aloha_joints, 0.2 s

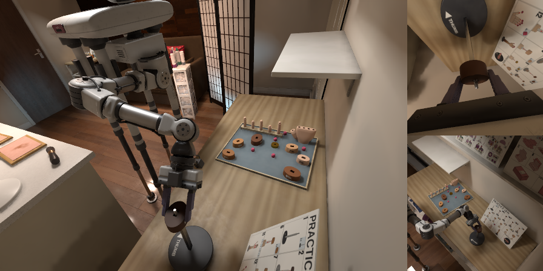R joints 79 105 -103 103 -123 78 -80, 734 -389 227, 26 -64 -72, 93 37 0, 56. Torso joints 664. Base. Camera 1012 -512 680, -57 56 -60, 76 63 -14
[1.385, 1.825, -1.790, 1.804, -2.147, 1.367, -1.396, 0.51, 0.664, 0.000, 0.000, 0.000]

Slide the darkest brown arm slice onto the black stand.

[1.364, 1.752, -1.864, 1.792, -2.239, 1.341, -1.342, 0.42, 0.662, 0.000, 0.000, 0.000]
